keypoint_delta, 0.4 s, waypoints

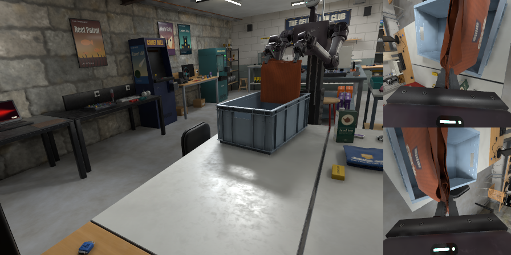R 571 90 1820, -42 79 -44, -55 -61 -57, 6. L 728 91 1670, -42 80 -43, 55 61 57, 8. Base. Camera 589, -2 30 96, 100 8 0

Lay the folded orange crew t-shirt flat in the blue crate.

R492647492519514519521524521 L492647492525518523516520515 B500500500
